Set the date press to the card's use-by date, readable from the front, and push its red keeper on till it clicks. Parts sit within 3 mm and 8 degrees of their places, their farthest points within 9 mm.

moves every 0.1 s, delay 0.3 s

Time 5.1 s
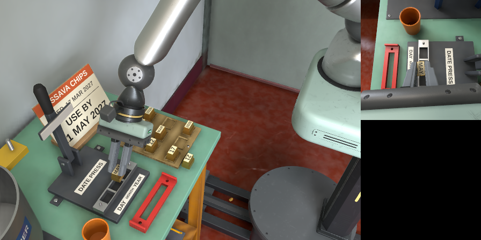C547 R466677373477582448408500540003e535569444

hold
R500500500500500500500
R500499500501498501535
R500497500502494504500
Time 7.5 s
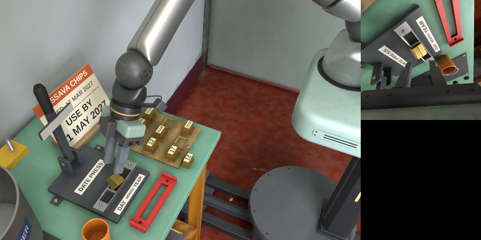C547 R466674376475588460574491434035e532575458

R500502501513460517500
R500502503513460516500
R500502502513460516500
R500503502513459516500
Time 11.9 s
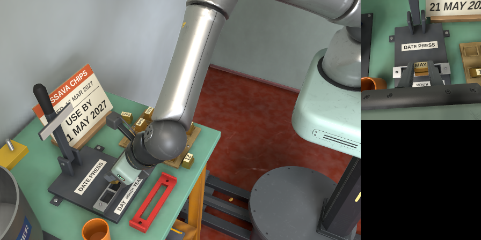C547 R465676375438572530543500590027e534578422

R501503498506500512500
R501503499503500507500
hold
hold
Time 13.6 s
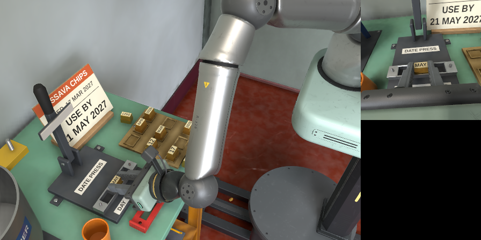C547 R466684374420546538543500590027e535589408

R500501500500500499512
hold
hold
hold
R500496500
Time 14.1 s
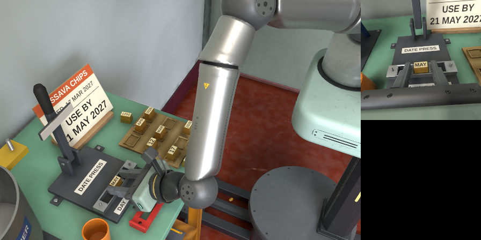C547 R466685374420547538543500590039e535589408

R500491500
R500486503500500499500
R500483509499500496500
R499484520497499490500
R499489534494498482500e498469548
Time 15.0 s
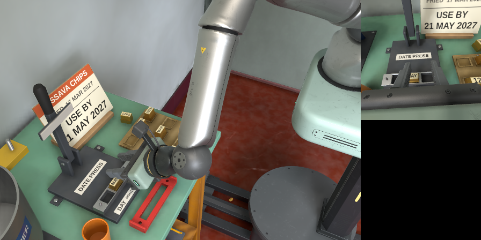C547 R466676386431564533541497591039e535573427

R500503550490495474500e501504564
R501505550489495475500e499515564
R501507548489495476500e498525559
R502510545489495477500
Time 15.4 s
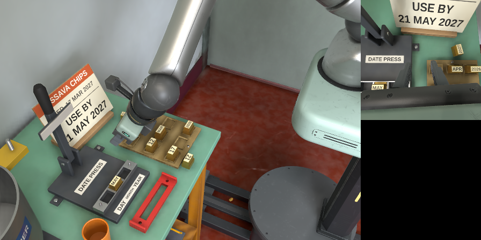C547 R466676408460590520534494594039e535570455

R502512534492496482500
R501512520495497490500
R500509509498499495500
R500504504
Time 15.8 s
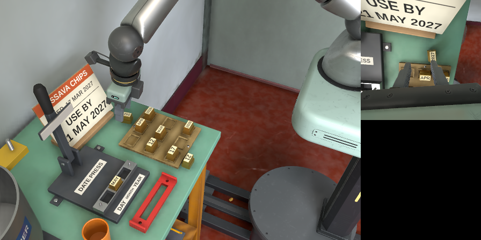C547 R466679429493600503526499597039e534582477

hold
hold
hold
R500506500500499500489
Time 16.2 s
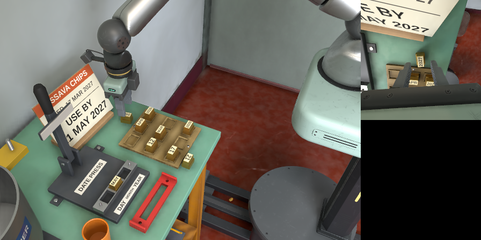C547 R466682432500600500524500597039e533585478

R501512499
R501515499
R500513500
R500509500
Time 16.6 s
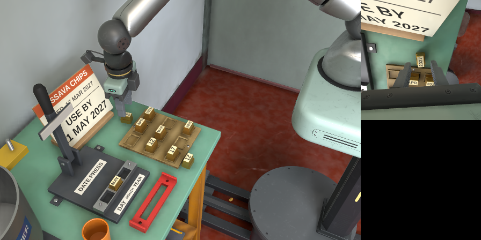C547 R466684432500600500523500597028e533586478

R500506500
R500503500
hold
hold
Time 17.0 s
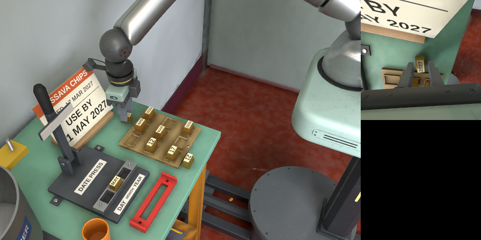C547 R466689432500600500523500597028e532588478

R500500500500500501471
hold
hold
hold
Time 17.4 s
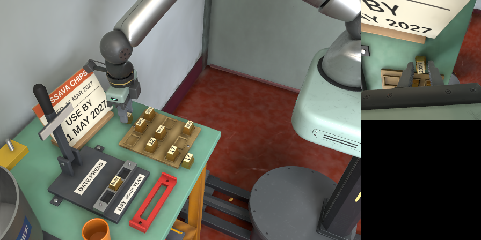C547 R466690432500600500523500597024e532588478

R500499500
R500495500
R500489499500501500500
R501482496500505500500
R501478490500510499500
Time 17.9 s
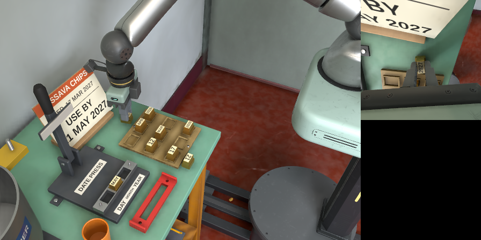C547 R466689432499600500523500597015e532588478

R501478477500523499500
R502481465500535500500e498486475
R503485458500541500500
R503490457500544500500
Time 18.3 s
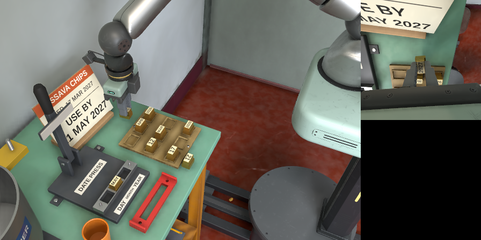C547 R467680427500600500542500591015e533582474

R502494456500545500500
R502496457500544500500
R503498457500544500500
R503500457500544500500
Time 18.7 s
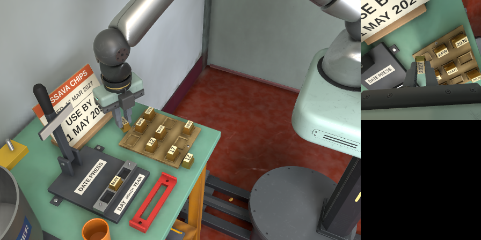C547 R468675408500600500588500547015e532577459

R503503460500542500500e498504467
R502506465500537500500
R501508476499525500500
R501508486499514500500
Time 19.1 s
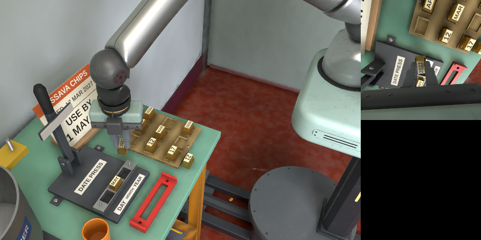C547 R470676389500600500598500482015e531577443

R501506495500506500500
hold
hold
hold
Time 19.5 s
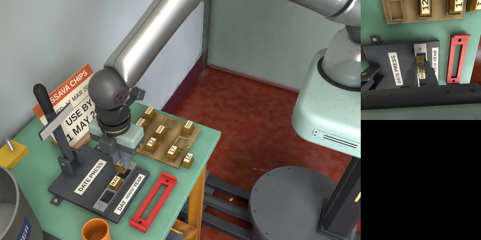C547 R470679382500600500590500457015e530579436

R500503500
R500507500
R500509500
R500509500
R500509500
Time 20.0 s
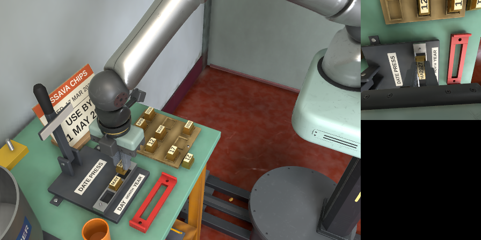C547 R470680382500600500591500458015e530580436

R500508500
R500507500
R500506501
hold
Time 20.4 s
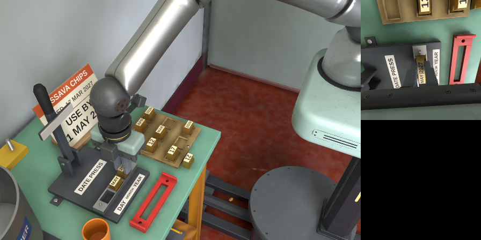C547 R470684382500600500591500458015e529582435

R500501500
R500500500
hold
R500500500500500500514
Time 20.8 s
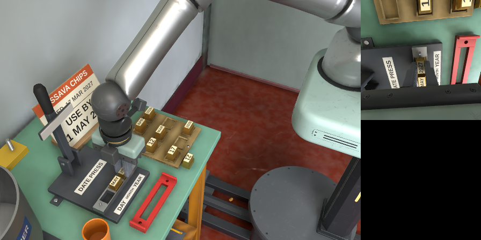C547 R470686382500600500591500458015e529583435

hold
hold
hold
hold
R500495500
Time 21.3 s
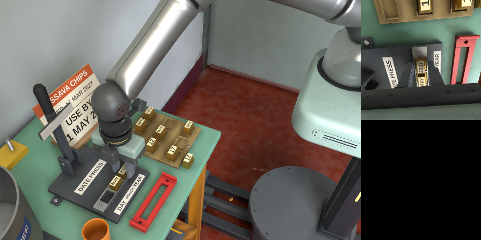C547 R470686382500600500591500458029e529583435

R500489501
R503485501
R508483502
R521484506
R533486510500501500500
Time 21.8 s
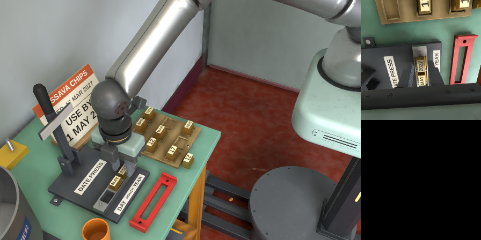C547 R470683382500600500591500458029e530580436

R541490512
R545495513
R546500514
R545504513500501499500e516478509
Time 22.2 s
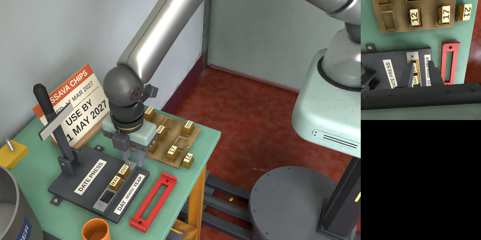C547 R481676386499600500590500457029e537567440

R541509512e512484506
R534512510e509489502
R521512506e503496499
R510511503e499502498
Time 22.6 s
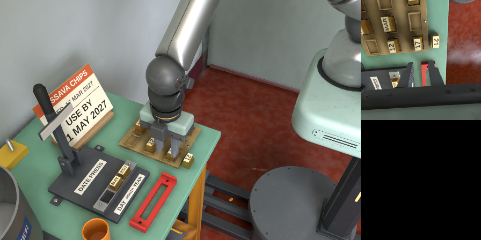C547 R501677392500600500590500456029e544557444

R503507501e498503499
hold
hold
hold
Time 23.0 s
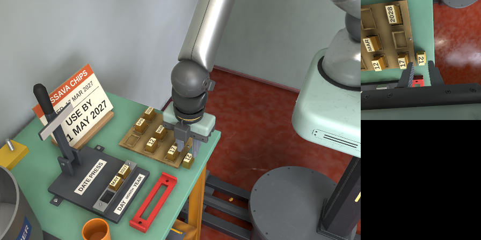C547 R509682394500600500590500456029e545556444

R500506500
R500512500
R499514500
R499512500
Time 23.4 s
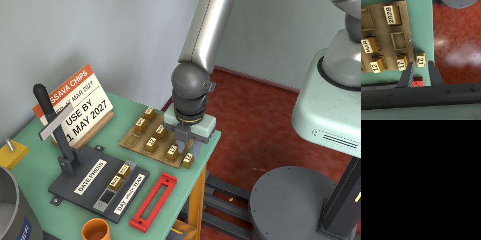C547 R509683394500600500590500456029e544557443

R500510500
R500507500
hold
hold
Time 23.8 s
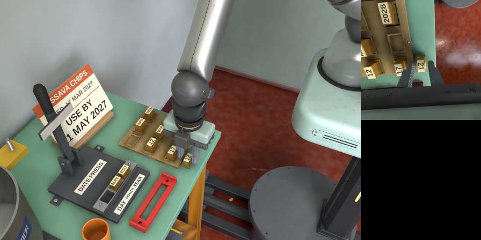C547 R509689394500600500590500456029e542560442

hold
R500500500500501500471
hold
hold
hold
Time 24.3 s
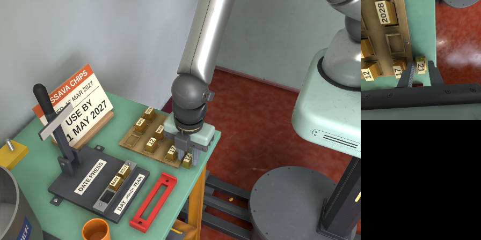C547 R509690394500600500590500456027e541560441

R500497500
R500491500
R498484498500504500500
R494479496500512500500
R487480493500523500500
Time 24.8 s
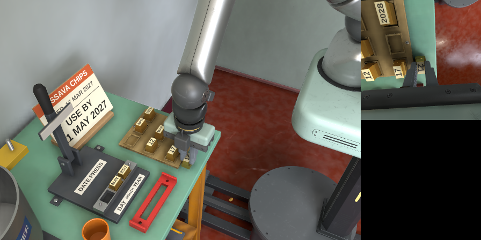C547 R509689394500600500589500455015e542559442

R481483489500536500500
R477487485500544500500
R475491485501547500500
R475494485500547500500
